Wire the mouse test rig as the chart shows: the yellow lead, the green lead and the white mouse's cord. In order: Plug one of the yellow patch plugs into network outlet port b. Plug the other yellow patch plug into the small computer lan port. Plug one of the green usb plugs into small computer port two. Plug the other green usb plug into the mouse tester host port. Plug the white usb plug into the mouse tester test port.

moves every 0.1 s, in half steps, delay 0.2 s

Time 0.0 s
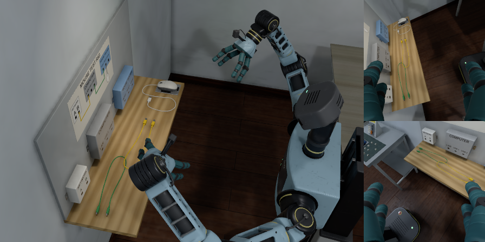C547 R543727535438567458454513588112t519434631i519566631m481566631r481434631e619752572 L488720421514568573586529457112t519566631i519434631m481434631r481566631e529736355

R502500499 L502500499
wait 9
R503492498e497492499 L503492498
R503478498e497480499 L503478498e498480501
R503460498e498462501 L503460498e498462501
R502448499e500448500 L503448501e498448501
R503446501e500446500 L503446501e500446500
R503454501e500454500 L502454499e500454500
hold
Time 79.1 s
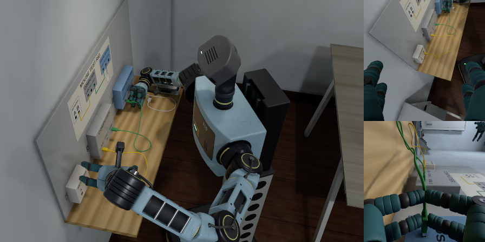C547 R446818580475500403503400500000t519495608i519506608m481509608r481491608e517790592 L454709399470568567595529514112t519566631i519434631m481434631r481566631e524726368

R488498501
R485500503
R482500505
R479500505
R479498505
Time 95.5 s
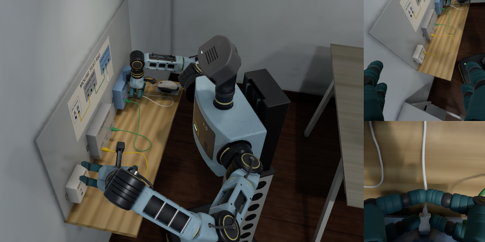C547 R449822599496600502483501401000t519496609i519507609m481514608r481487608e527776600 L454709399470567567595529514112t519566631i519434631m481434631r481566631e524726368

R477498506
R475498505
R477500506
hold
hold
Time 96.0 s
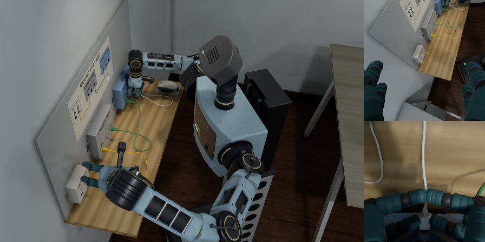C547 R447821600496600502483501401000t519496609i519507609m481514607r481487607e525776601 L455709399469567567595529514112t519566631i519434631m481434631r481566631e524726368

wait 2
R492502503
R498502501
R503502501
R507500500
R507500500
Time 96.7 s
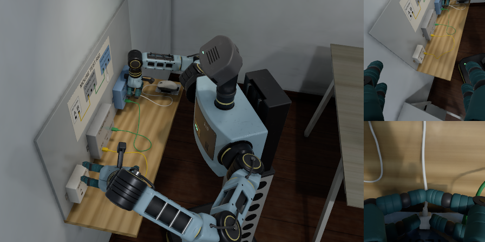C547 R447821600495600502483501401000t519496609i519507609m481514607r481487607e525776601 L455709399469567567595529514112t519566631i519434631m481434631r481566631e524726368

hold
R504500499
hold
hold
Rt500505496i500491493m500493496r500507496
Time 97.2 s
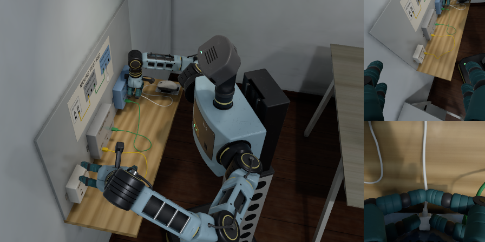C547 R447821599496600502483501401000t519496609i519507609m481514608r481487607e525776601 L454709399470568567595529514112t519566631i519434631m481434631r481566631e524726368

Rt500493501i500502500m500502501r500498501
Rt500479505i500517505m500512506r500487506
Rt500475505i500523505m500516506r500483506
Rt500480503m500516505r500483505
Rm500509503r500491503
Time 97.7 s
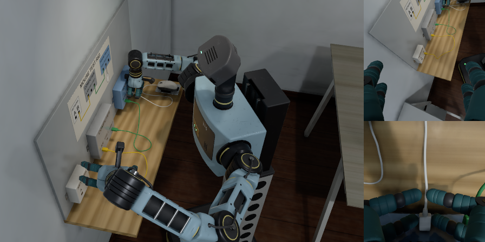C547 R447821600496600502483501401023t519480614i519518613m481522612r481478612e526776601 L454709399470568567595529514112t519566631i519434631m481434631r481566631e524726368

Rm500504501
Rt500499500
R502498499
R502496499
R503488501501500502500
R504476499503500508500
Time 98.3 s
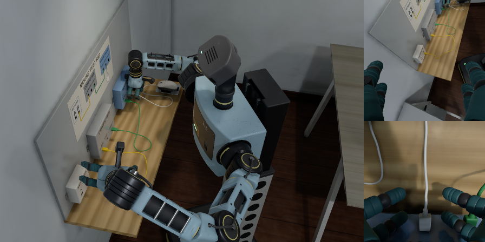C547 R447821599496600502483501401044t519470614i519530614m481531614r481469615e526776601 L454709399470568567595529514112t519566631i519434631m481434631r481566631e524726368

R510462498505500514500
R518450497504500517500
R530438494505500514500
R548432491506500505500
R555432488507502500500
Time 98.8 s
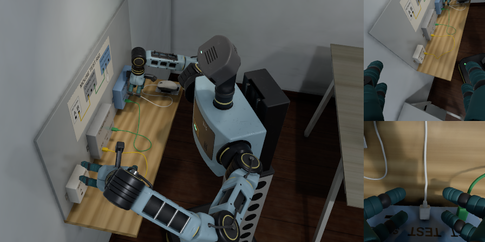C547 R449815599489599504483502401044t519470614i519530614m481531614r481469615e529777600 L454709399470568567595529514112t519566631i519434631m481434631r481566631e524726368

R554442490507502495500
R543458492505500494500
R527476496504500495500
hold
hold
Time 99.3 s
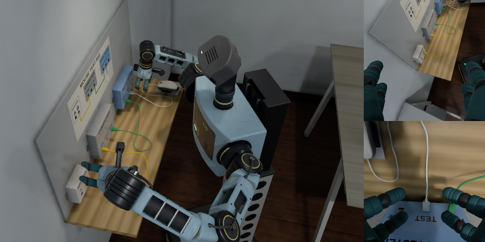C547 R458804597489599508483506402044t519470614i519530614m481531614r481469615e535777597 L454709399470567567595529514112t519566631i519434631m481434631r481566631e524726368

hold
hold
hold
hold
R502498499
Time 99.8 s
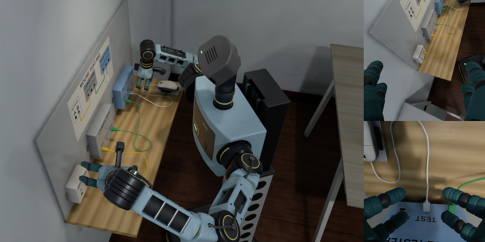C547 R458803597490599509483507402044t519470614i519530614m481531614r481469615e535776598 L454709399470568567595529514112t519566631i519434631m481434631r481566631e524726368

hold
hold
hold
hold
hold
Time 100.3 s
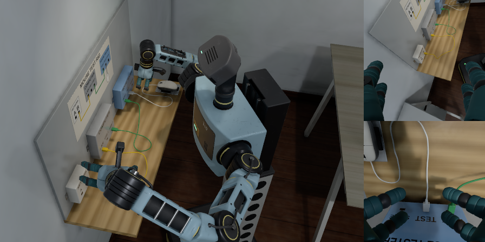C547 R458803597490599509483507402044t519470614i519530614m481531614r481469615e535776598 L454709399470568567595529514112t519566631i519434631m481434631r481566631e524726368

done
